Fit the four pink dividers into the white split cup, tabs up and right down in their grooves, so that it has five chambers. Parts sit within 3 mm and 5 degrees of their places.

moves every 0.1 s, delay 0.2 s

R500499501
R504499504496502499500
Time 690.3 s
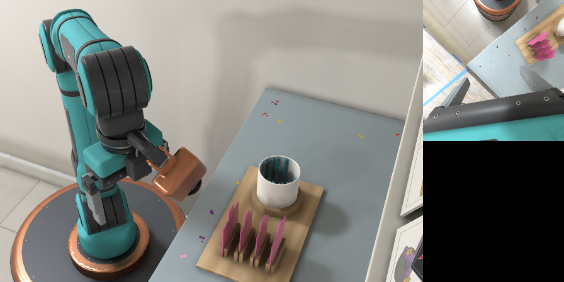C542 R468661392500600500574500567110

R510499509490506497500
R516500515485510495500
R521501521483513493500
R525504523483515492500
R529507526484516492500
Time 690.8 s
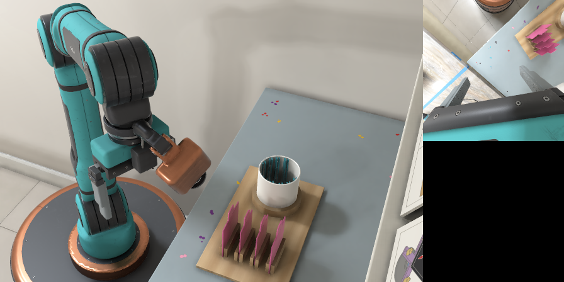C542 R473662395504599487580505559110

R531511530486518492500
R533514533489519491500
R535519535491520491500
R536523537493520491460
R536528538495521492460
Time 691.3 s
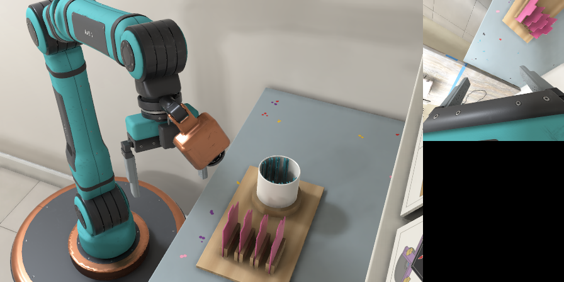C542 R485667407508594467593504536110

R536532539497522493460
R534536539499523494460
R533540537500523496460
R529543535501523498474
R526545532501523499500
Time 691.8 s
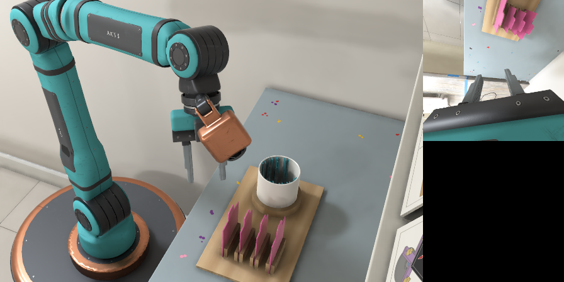C542 R500681423505592460600497504029

R521548528501523501500
R517550524500523502500
R512550518500521503500
R508548512499518503500
R503536507499513503500
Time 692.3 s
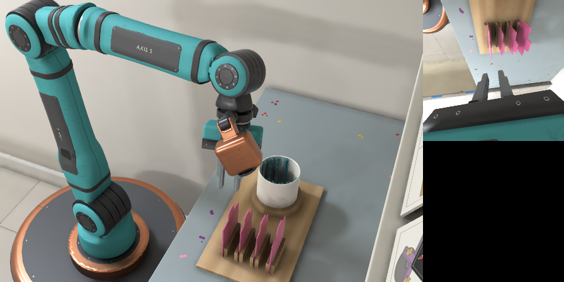C542 R510701434490592461596498471022

R500521504
R499508502
hold
hold
hold
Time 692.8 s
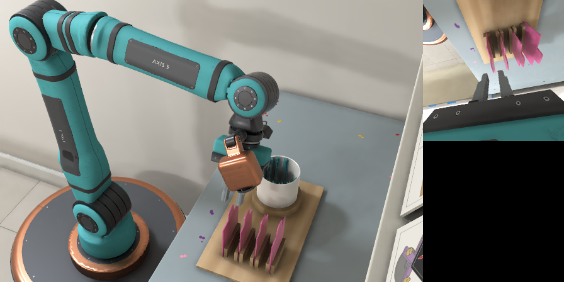C542 R510711435483591462592500461022

hold
hold
R499498501
hold
hold
R499498500
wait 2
R499499501
R498502501
R498515501
R498527500
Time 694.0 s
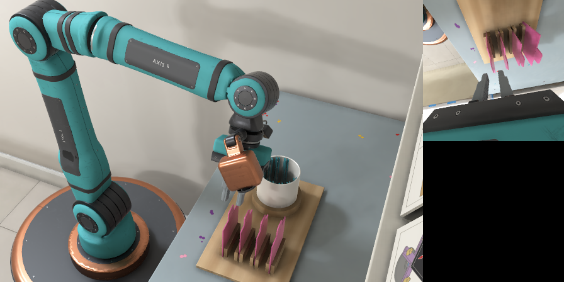C542 R510711435483591462592500461022

R498529500
R499523500500500499492
R499512501
R499506501
R499501501500500500500
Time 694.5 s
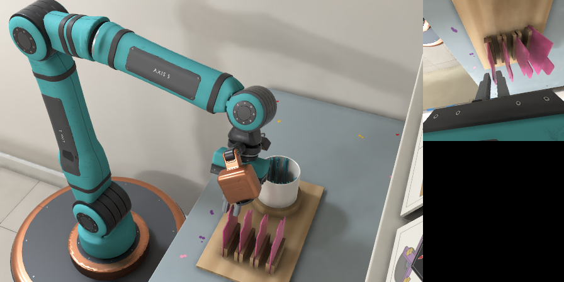C542 R510720435484591462592500461014

hold
R499499500500500500486
hold
hold
R499487500
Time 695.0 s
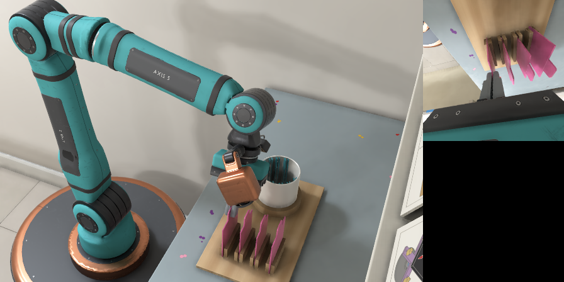C542 R510721435484591462592500461002

R499469501
R500450501500496500500
R502438503500491500500
R505433506500486500500
R509433512500483500500
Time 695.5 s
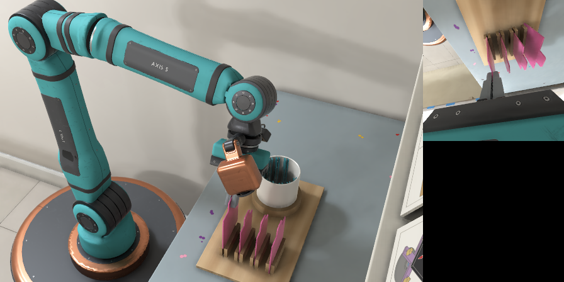C542 R510708435485591461593500464002

R516439521500482500500
R524448532500481500500
R532462542500481500500
R538476549500481500500
R541489553500481500500
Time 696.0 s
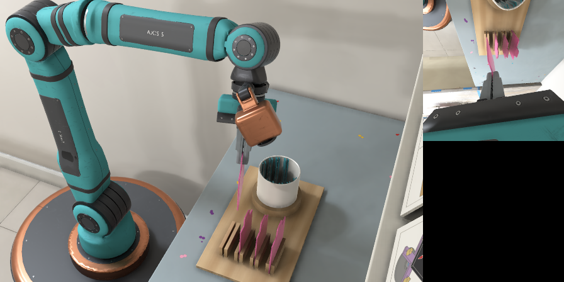C542 R518684445495591459599500489002

R542500555500481499500
R537511550501483499500
R530522541501485499500
R519524528501489500500
R510517515
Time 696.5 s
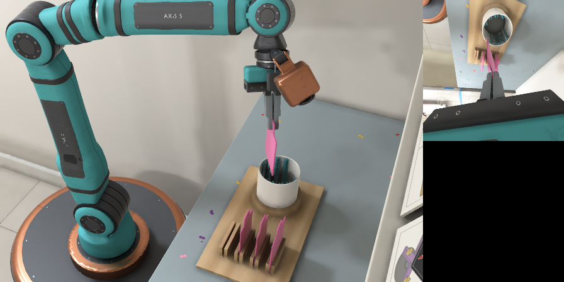C542 R534684465506591458599500514002

hold
hold
hold
hold
R499509500
R499518501
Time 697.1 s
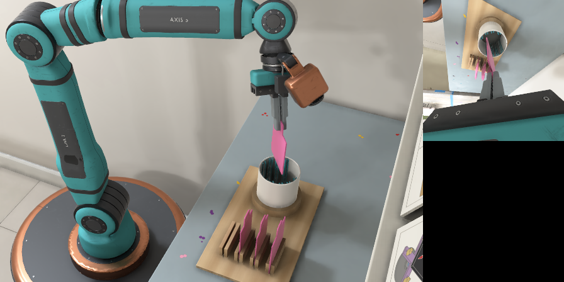C542 R537689469508591459598500520002

R499521501
R499517501500500499500
R498513500
R499510500
R499507500
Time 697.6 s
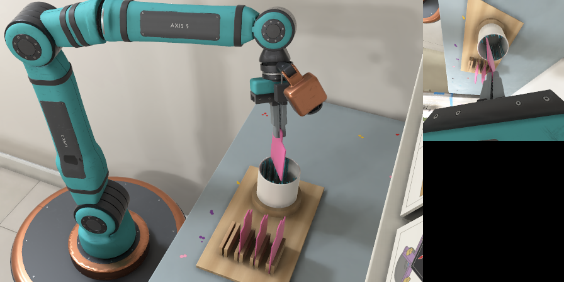C542 R537695469508591459598500520002

hold
hold
hold
hold
R499518500
R499536500
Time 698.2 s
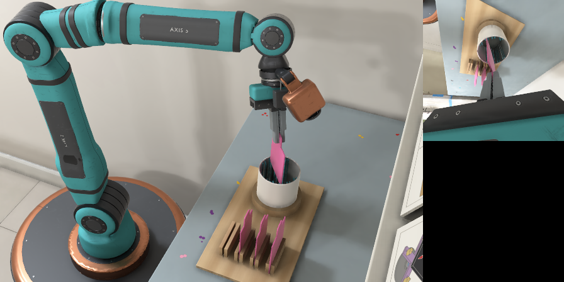C542 R537698469508591459598500520002

R499552500
R498554501
R498543501
R498529501
R499514501
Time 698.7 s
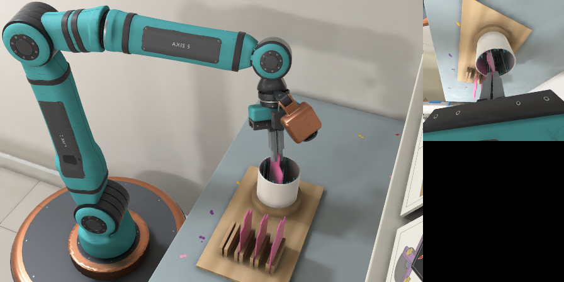C542 R537716469508591459598500520002

hold
hold
hold
R499500500500500500510
R499500500500500500508
hold
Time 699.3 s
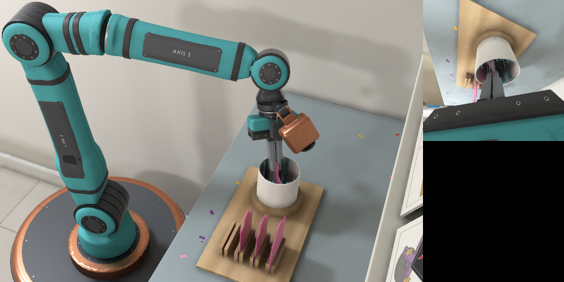C542 R537720469509591459598500520003

hold
R499488501
R499469501
R499455494500503500500
R498451482500507500500
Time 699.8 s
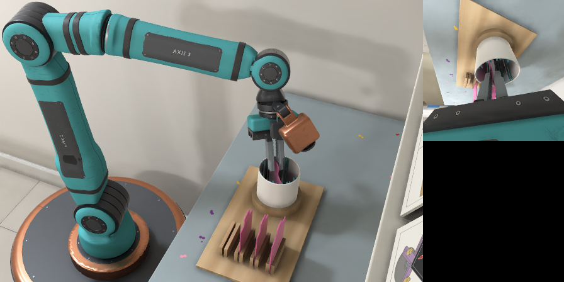C542 R537717469508591459598500520009

R497460466500513500500
R497475450499519500500
R496487440499523500513
R496495434499524500500
R496500433499524500500
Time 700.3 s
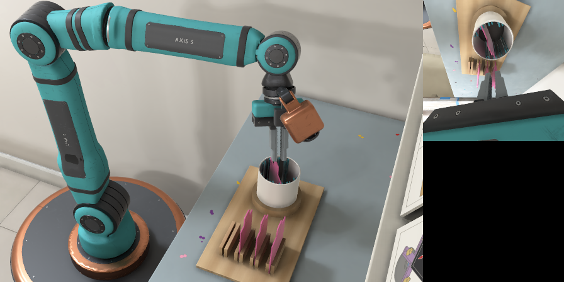C542 R536703455501591459600500501011

R496505433498525501500
R496513440498523501500
R496524452498520501500
R496527468499515500500
R497519484
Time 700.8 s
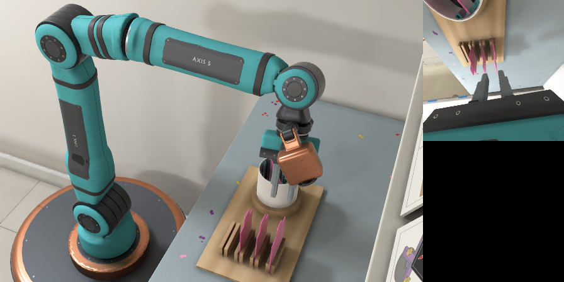C542 R536706429487591460595500468022

hold
hold
hold
hold
R499512500
R499523500
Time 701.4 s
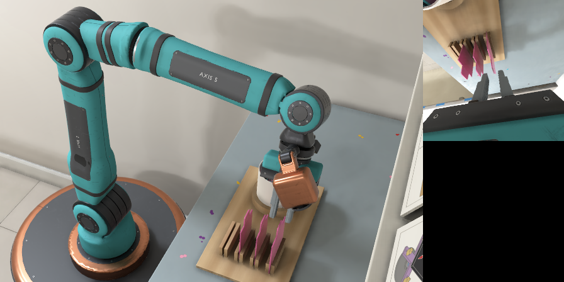C542 R535711425484590461592500461022

R499528500
R499522500
R499512500
hold
hold
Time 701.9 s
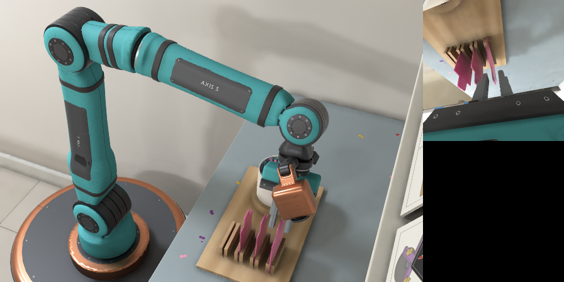C542 R535720425484590460592500461022

R499500501500500500492
hold
R499500500
hold
R499499500500500500486
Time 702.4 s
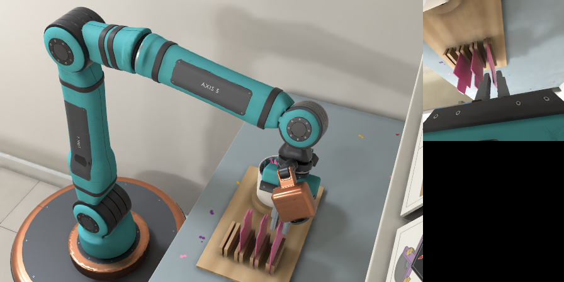C542 R535721425484590461592500461014

hold
R499496501
R499481500
R499463501500498500500
R499446503500493500500
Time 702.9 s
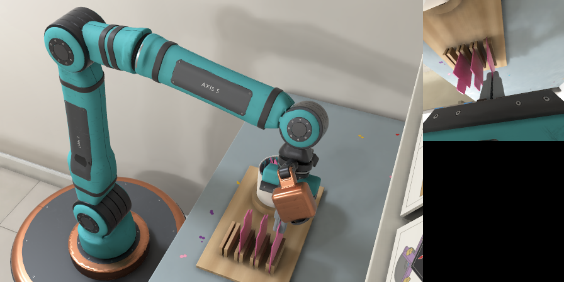C542 R535720425483590461592500461002

R500438507499488500500
R502437515499484500500
R503441524500482500500
R505451537500481500500
R505462548500482500500
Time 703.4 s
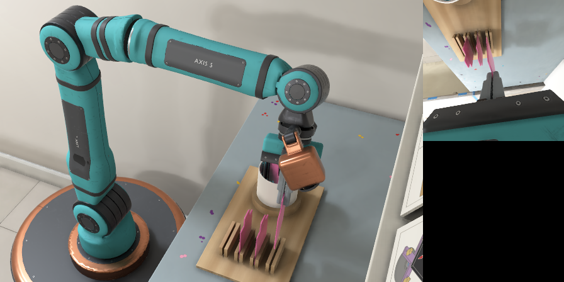C542 R536696429490590458597500477002

R506474557500482499500
R507485562500482499500
R507494564501481500500
R507500564501482500500
R506506559501484500500
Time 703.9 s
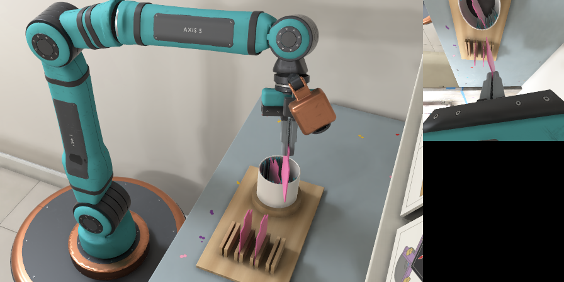C542 R539686451501590456600500503002

R505510550501487499500
R503510533
hold
hold
R499500501500499500500
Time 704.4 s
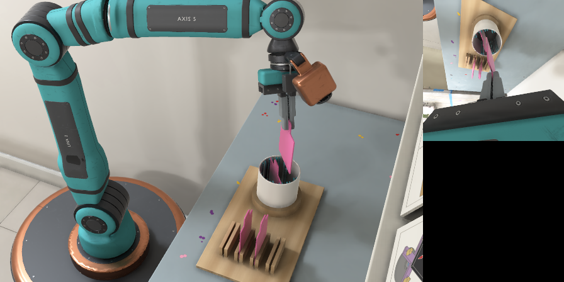C542 R541689470509590458598500520002

hold
hold
hold
R499509500
R498518500
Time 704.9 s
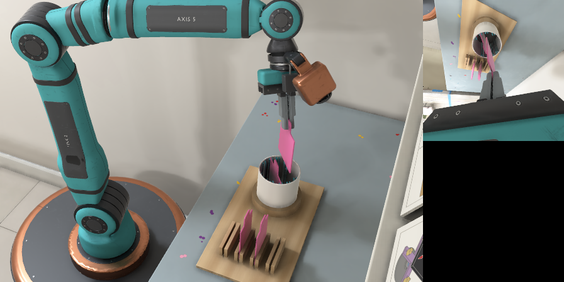C542 R541689470509590458598500521002

R498521500
R498518500
R499513500
R499511500
hold
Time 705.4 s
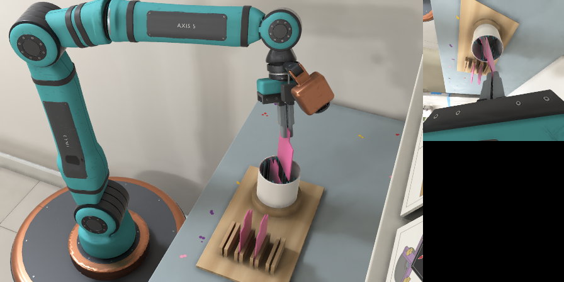C542 R541696470509590458598500521002

hold
R498500501
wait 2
R499499500
R499509500
R499527500
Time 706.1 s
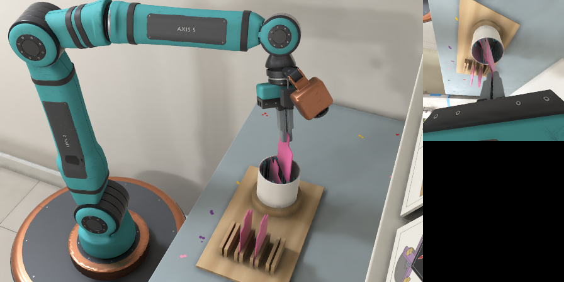C542 R541698470509590458598500520002

R499544500
R499553500
R498548501
R498536501
R498521501
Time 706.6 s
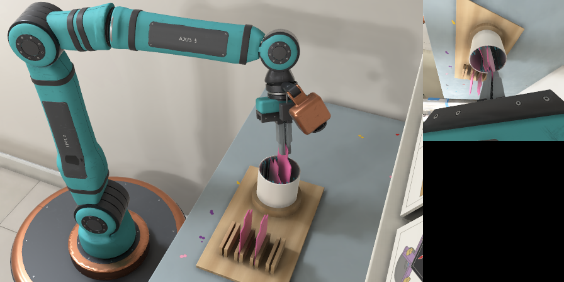C542 R541712470509590457598500520002

hold
hold
hold
R499500500500500500510
R499500500500500500508
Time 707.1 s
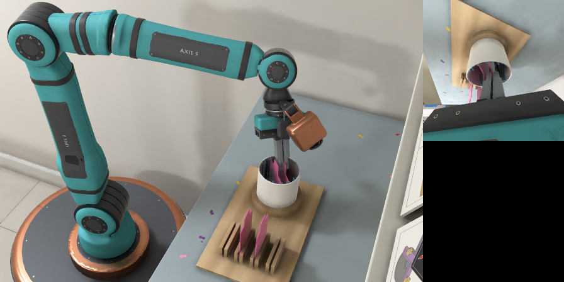C542 R541720470509590458598500521002

hold
hold
R499495500
R499478500
R498459499500501500500
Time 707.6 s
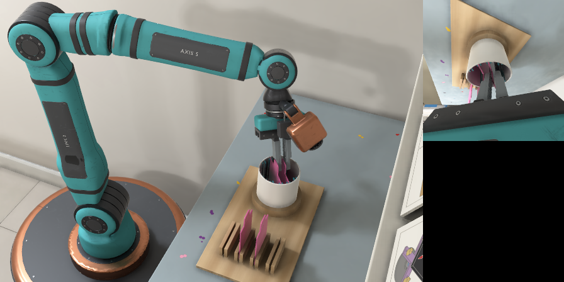C542 R541720470509590458598500521010

R493447492500504500500
R487448481500509500500
R478463465500515500500
R470479452501521500512
R465491443501524500500
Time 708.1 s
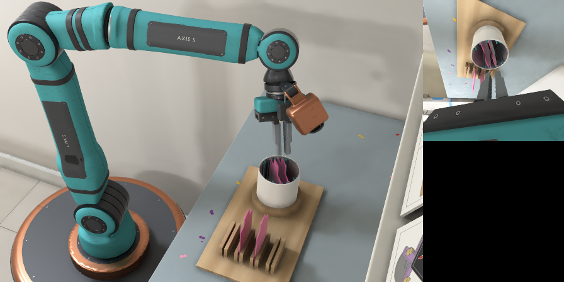C542 R538703465506590457599500512010

R463498440500525500500
R463504440500525500500
R464511443500525501500
R470523454500523501500
R478532467499519501500
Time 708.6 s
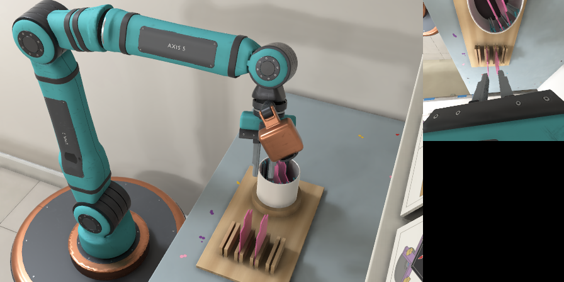C542 R524702441492591460597499478022

R487527482499512500500
R493516492
hold
hold
hold
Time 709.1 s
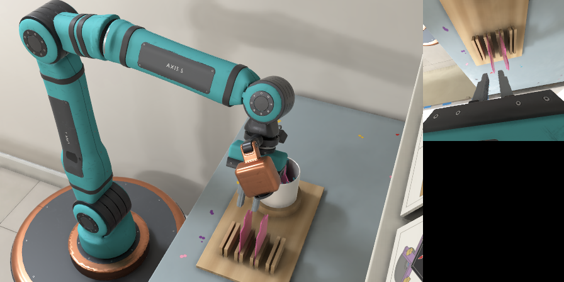C542 R518711432484591461592499461022

hold
R499512500
R499524501
R499528501
R500522501
R499512501
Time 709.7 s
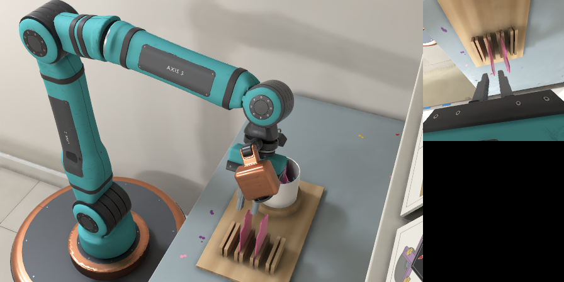C542 R518716432484591461592500461022

R499505500
hold
R499500500500500500492
hold
hold
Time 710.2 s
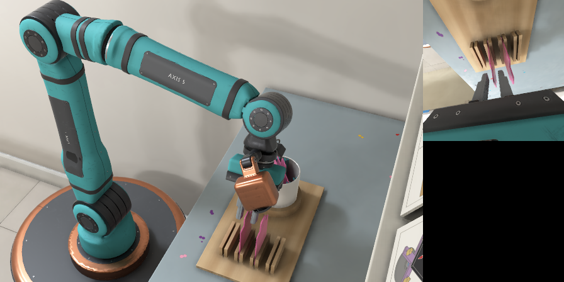C542 R518721432484591461592499461022

hold
R499499501500500500486
hold
R499496501
R499480500
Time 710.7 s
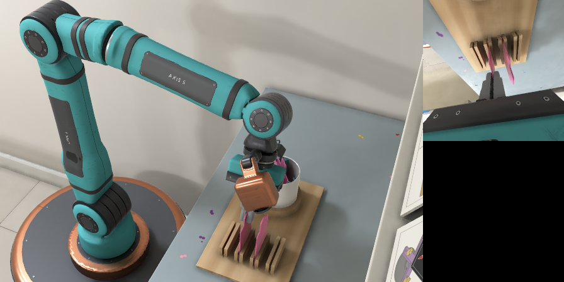C542 R518721432484591461592500461002

R500460501500498500500
R501443503500492500500
R503434507500485500500
R506434516500480500500
R509438527500478500500
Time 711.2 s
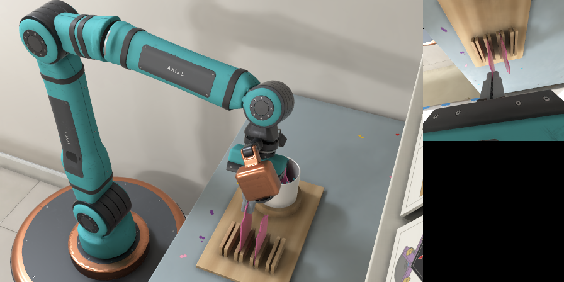C542 R519708432486591461594500466002

R514451541499478500500
R518465552500478500500
R521481560500478499500
R522493564501479499500
R521503561501481499500
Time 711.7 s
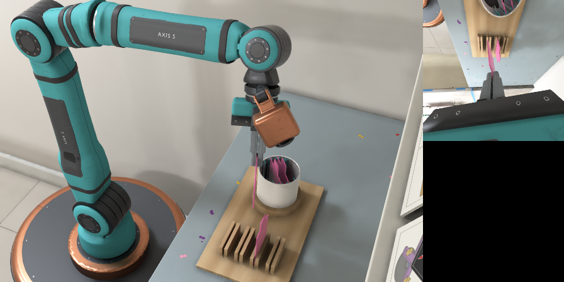C542 R524687446498591458600500496002

R518510552501484500500
R511510534
R505506518
hold
hold
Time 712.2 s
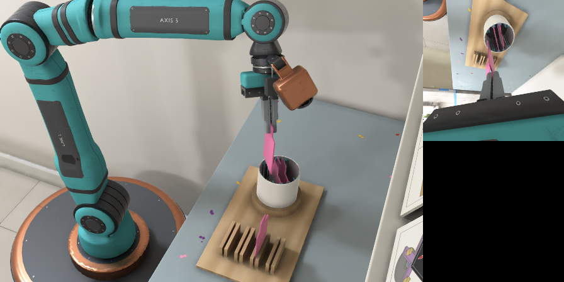C542 R532688467508591458598500519002

hold
hold
R499509500
R499518499
R499521499
R499517500
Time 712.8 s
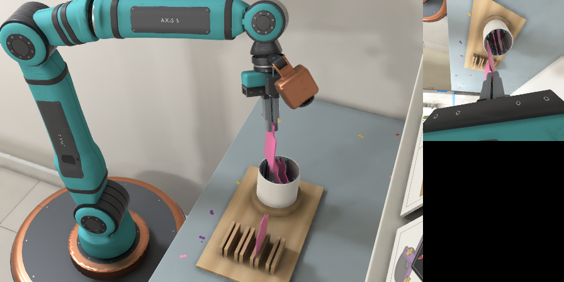C542 R532690468508591459598500519002

R499513501
R499511501
hold
hold
hold
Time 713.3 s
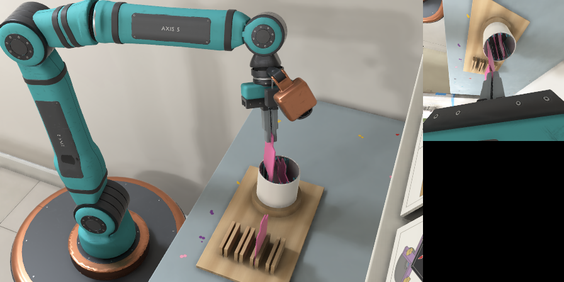C542 R532697468508591459598500519002

hold
R499518500
R499537500
R499552500
R499554501
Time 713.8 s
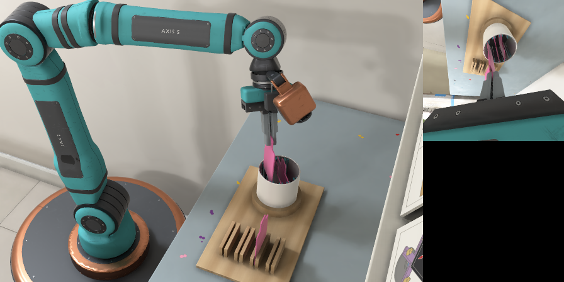C542 R532703468508591459598500519002

R499543501
R499530501
R499515501
hold
hold
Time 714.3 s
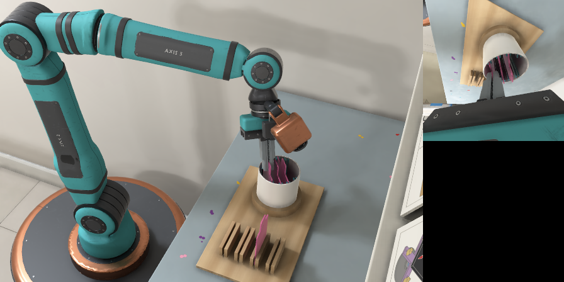C542 R532720468508591459598500519002

hold
R499500500500499500510
R499500500500499500508
hold
hold
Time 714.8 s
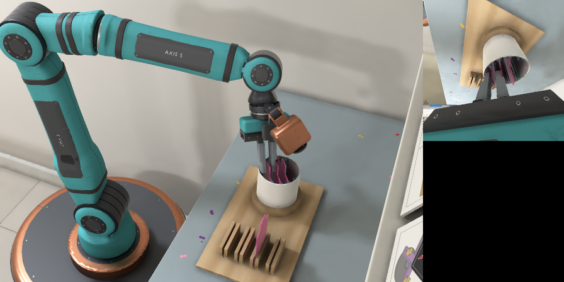C542 R532720468508591459598500520010

R499488501
R499470501
R498456495500504499500
R496452483500509499500
R494461468500515500500
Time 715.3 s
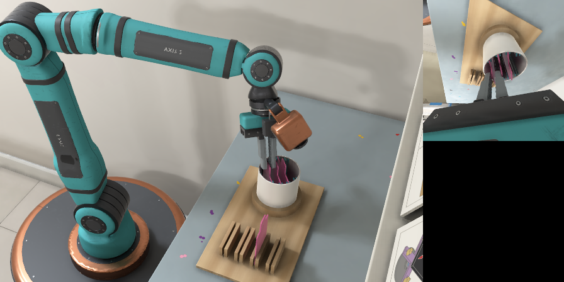C542 R532713468508591459598500520010

R493474455500519500500
R492486446499522501512
R491493441499523500500
R491499440499524500500
R490505440499524500500
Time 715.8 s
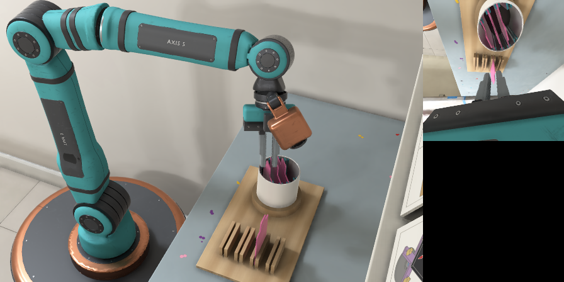C542 R530702450498591458600499494022

R491514447499522501500
R492525458499519501500
R494526473499514501500
R496519486
R497508495499504500500
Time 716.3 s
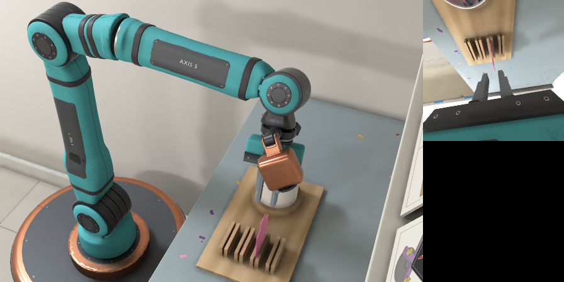C542 R527709430485591461593500464022

hold
hold
hold
R500512500
R500523500
R499528501
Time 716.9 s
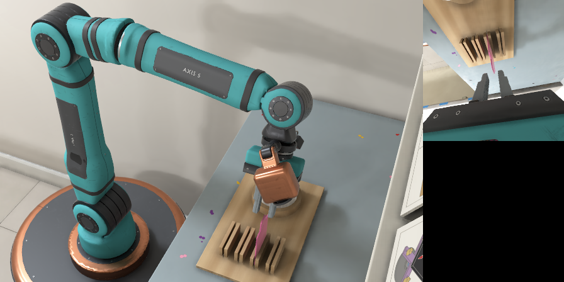C542 R527711428484590461592500461022

R499522501
R499512501
hold
R499501500
R499500500500500500492
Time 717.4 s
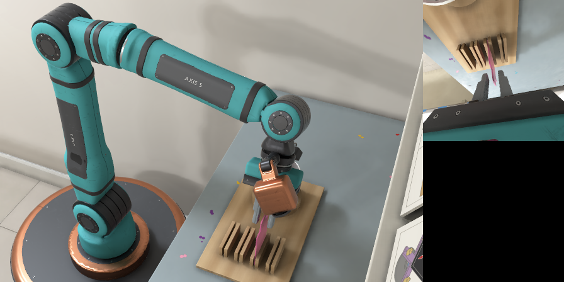C542 R527720428484590461592500461022

hold
hold
hold
R499499501500500500486
hold
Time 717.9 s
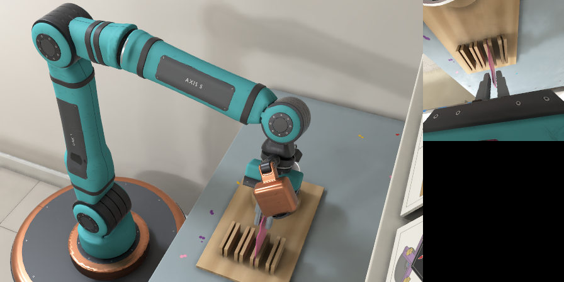C542 R527721428484590461592500461014

R499496501
R499479500500499500500
R499458500500497499500
R500439503500493499500
R502430506500488499500
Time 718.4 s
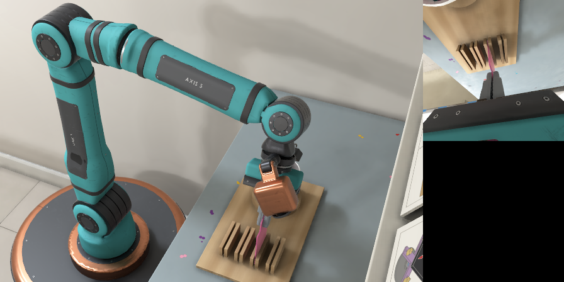C542 R527718428484590461592500462002

R506429514500484500500
R509432522500482500500
R515441534500482500500
R520452546500482500500
R524468557500482500500
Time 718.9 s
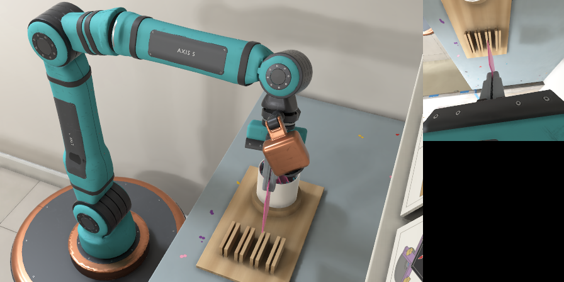C542 R529690433492591458598500480002

R527483563500482500500
R527496567500482500500
R527506566500482500500
R523519556501484499500
R517529543501487499500
